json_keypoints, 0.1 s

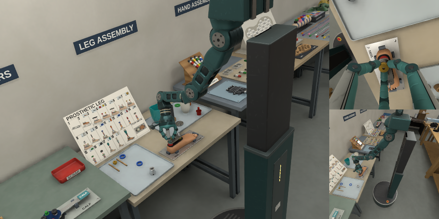R 457 53 102, 0 -1 -100, 71 -71 0, 19, tips 0 -19 152, 15 9 152, -15 9 152. Base. Camera -624 991 1119, 66 -57 -50, -71 -70 -14
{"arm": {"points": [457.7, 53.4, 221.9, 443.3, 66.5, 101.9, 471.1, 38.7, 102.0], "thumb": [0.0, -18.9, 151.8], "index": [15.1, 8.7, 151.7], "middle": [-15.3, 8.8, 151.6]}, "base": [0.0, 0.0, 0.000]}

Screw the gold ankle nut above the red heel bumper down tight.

{"arm": {"points": [456.3, 52.1, 222.9, 453.1, 63.2, 102.8, 459.8, 39.8, 102.9], "thumb": [0.0, -12.0, 149.0], "index": [5.1, 2.7, 146.6], "middle": [-5.5, 1.9, 145.8]}}
